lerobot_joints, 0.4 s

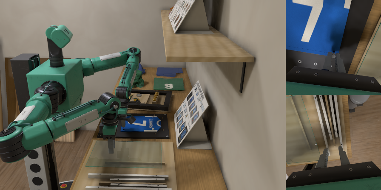R joints 81 88 -68 125 97 -100 38, 406 -443 201, 0 1 -100, -1 -100 -1, 30. L joints 101 25 -114 126 87 -69 101, 398 57 54, 0 1 -100, 1 -100 -1, 11. Torso joints 599. Base. Camera 581 -1443 831, -4 93 -36, 100 4 -1
{"right_j1.pos": 80.7, "right_j2.pos": 88.0, "right_j3.pos": -68.1, "right_j4.pos": 125.0, "right_j5.pos": 97.5, "right_j6.pos": -100.3, "right_j7.pos": 38.2, "right_grip.pos": 28, "left_j1.pos": 100.8, "left_j2.pos": 24.5, "left_j3.pos": -114.1, "left_j4.pos": 126.1, "left_j5.pos": 86.6, "left_j6.pos": -68.8, "left_j7.pos": 100.6, "left_grip.pos": 10, "t1.pos": 599.0, "forward.pos": 0.0, "left.pos": 0.0, "turn_left.pos": 0.0}

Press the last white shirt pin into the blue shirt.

{"right_j1.pos": 80.7, "right_j2.pos": 87.9, "right_j3.pos": -68.1, "right_j4.pos": 125.0, "right_j5.pos": 97.4, "right_j6.pos": -100.3, "right_j7.pos": 38.2, "right_grip.pos": 28, "left_j1.pos": 98.7, "left_j2.pos": 24.3, "left_j3.pos": -115.2, "left_j4.pos": 125.4, "left_j5.pos": 84.2, "left_j6.pos": -67.7, "left_j7.pos": 100.9, "left_grip.pos": 0, "t1.pos": 598.9, "forward.pos": 0.1, "left.pos": 0.0, "turn_left.pos": 0.0}
